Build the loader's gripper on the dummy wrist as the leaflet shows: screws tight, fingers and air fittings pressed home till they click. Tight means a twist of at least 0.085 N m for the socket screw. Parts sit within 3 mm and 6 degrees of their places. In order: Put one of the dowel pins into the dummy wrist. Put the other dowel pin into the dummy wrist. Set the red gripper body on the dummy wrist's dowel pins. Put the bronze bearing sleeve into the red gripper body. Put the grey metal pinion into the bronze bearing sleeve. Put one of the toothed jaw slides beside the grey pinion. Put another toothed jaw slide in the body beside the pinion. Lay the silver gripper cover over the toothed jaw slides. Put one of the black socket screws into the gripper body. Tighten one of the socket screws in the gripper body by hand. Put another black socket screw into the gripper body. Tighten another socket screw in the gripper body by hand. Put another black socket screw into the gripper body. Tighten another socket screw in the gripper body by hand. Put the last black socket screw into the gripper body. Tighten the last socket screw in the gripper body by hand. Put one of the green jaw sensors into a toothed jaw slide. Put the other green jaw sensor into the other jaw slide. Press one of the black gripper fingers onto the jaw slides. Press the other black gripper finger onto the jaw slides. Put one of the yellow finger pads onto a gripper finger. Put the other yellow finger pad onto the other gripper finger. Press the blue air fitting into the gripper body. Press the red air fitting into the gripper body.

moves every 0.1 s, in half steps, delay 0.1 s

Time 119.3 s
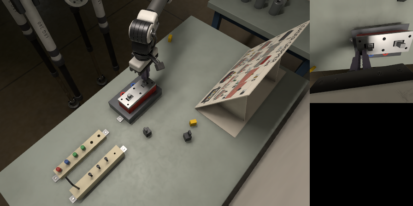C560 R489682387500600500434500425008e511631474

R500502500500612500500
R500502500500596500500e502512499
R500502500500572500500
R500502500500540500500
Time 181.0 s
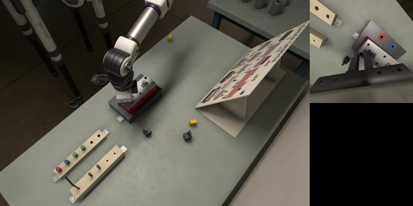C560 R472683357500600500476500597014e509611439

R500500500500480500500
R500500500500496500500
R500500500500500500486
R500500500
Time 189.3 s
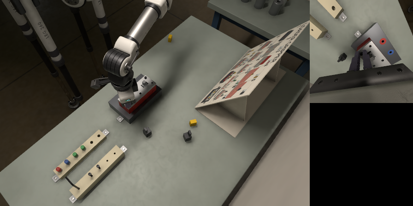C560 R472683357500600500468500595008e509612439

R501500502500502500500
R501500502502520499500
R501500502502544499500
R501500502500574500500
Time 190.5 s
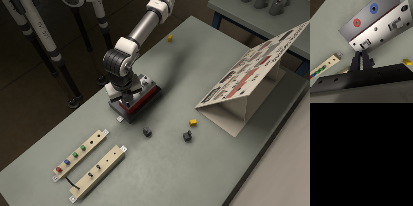C560 R472683357500600500594500533008e510619439

R499500503503616501500
R499500503503616501500
R499500503501616502500
R498500501501614502500
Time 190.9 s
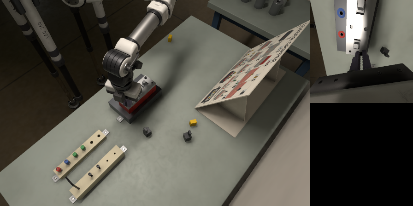C560 R473683357500600500589500455008e511621439

R498500501501614502500e502516499
R498500501500616500500
R498500501500616500500
R498500501501616502500
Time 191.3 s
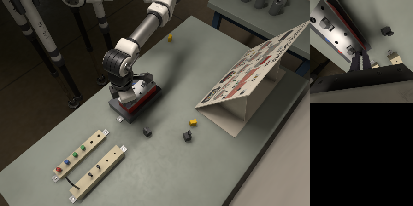C560 R473683357500600500520500402008e511625439

R498500501501614502500
R498500501501614502500e501518497
R498500501500616500500
R498500501500616500500
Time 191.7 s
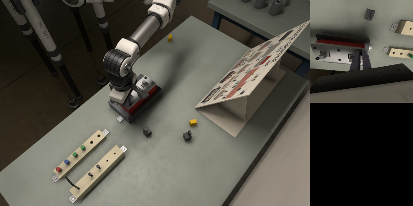C560 R473683357500600500453500412008e511626439

R498500501500614500500
R498500501503614501500
R498500501503614501500
R498500501500600500500
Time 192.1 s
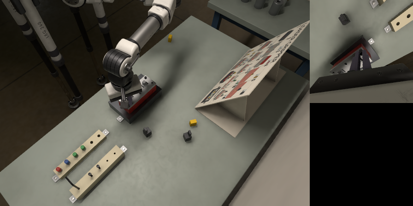C560 R473683357500600500404500472008e511628439

R498500501500578500500
R498500501500548500500e501508502
hold
hold
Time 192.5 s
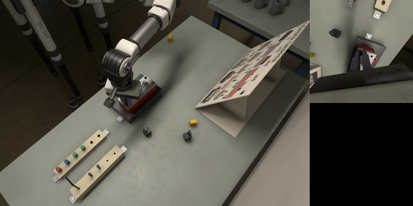C560 R473683357500600500402500519008e511629438

hold
R498500501501500502510
R498500501501500502506
hold
R498500501500498500500
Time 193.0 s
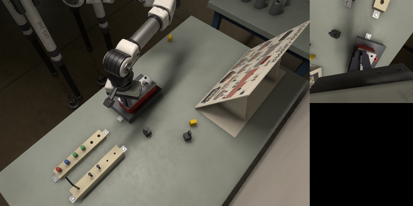C560 R472683357500600500402500520018e511630438

R500500500500490500500
R500500500500468500500
R500500500500440500500
R500500500500412500500
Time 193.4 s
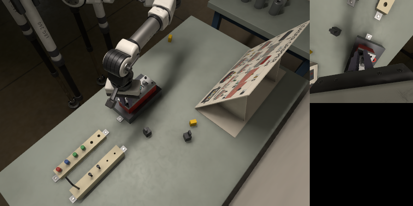C560 R472683357500600500400500506014e511629438

R500500500500394500500
R500500500500386500500
R500498500501384497500
R500498500502384499500e501496502
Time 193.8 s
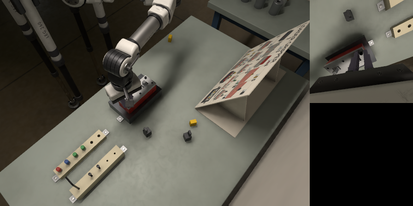C560 R472683357500600500421500438014e511628439

R500500500500386500500
R500502500498386501500
R500500500499386498500
R500498500500384500500
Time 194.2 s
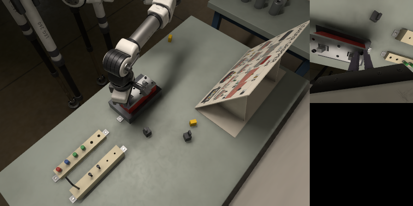C560 R472683357500600500490500401014e511626439

R500500500500384500500
R502500499500386500500
R500500500500386500500
R500500500500386500500
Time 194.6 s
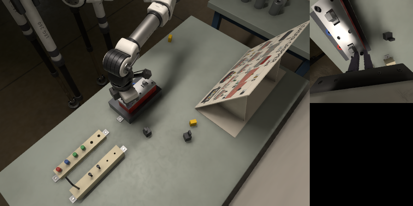C560 R472683357500600500571500430014e511623439

R501500502499384498500e499490503
R500500500499384498500
R500500500500386500500
R500500500500386500500
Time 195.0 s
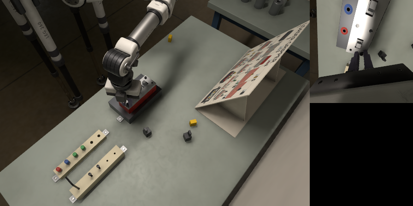C560 R472683357500600500600500493014e511621439

R500500500500386500500
R500500500500384500500
R500500500500384500500
R500498500500386500500e497486499
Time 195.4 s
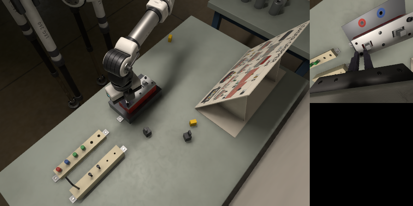C560 R472683357499600500575500566014e510618439

R500500500499386498500
R500500500500386500500
R500500500500392500500
R502498499500410500500
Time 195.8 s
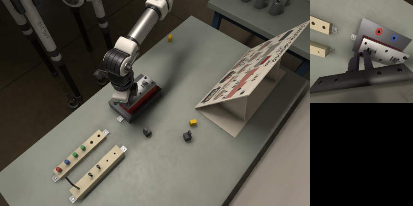C560 R472683357500600500505500600014e510615439

R500500500500436500500
R500500500502468499500
hold
R500500500500500500500
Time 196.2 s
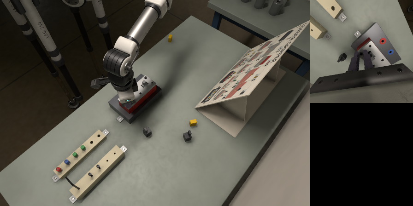C560 R472683357500600500468500595014e509611438

R501500502500500500486
hold
R500500500
hold
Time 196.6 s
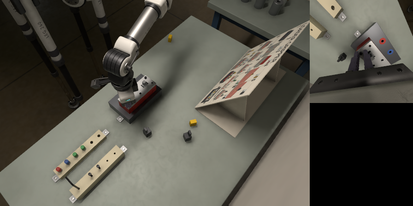C560 R473683357500600500468500595009e509611439

hold
hold
R498502501500510500500
R498502501500532500500
R498502501501560502500
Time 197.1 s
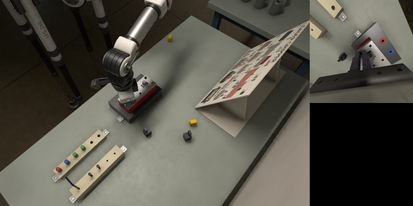C560 R473683357500600500472500596008e509612439

R498502501501590502500e506524501
R498502501501608502500
R498502501501616502500
R498502501501618502500
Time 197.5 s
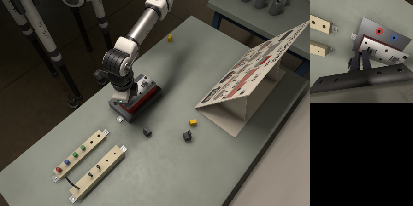C560 R473683357500600500524500597008e510615439

R499502503501618502500
R499502503501618502500
R499502503501618502500e504522502
R499502503501618502500
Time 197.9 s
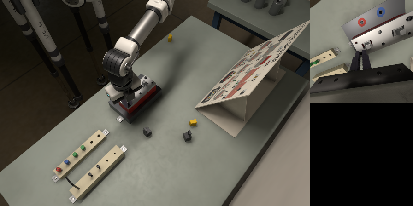C560 R473683357500600500587500550008e510618439

R499502503501618502500
R499502503503618501500
R499502503502618499500
R499502503500618500500
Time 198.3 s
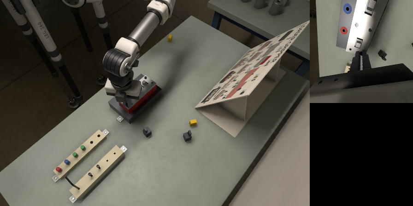C560 R472683357500600500592500462008e511622439

R499502503501618502500e503522501
R499502503503618501500
R499502503503618501500
R501502502500616500500
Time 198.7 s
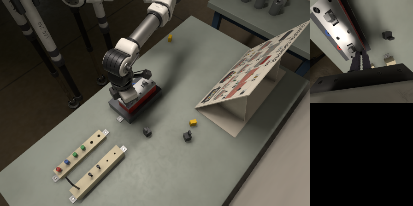C560 R472683357500600500536500407008e511625439

R501502502501616502500
R501502502501610502500
R501502502502592499500
R500502500500564500500
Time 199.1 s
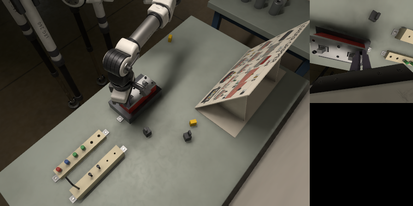C560 R472683357500600500468500405008e511626439

R500502500500534500500
hold
hold
R500502500500508500500
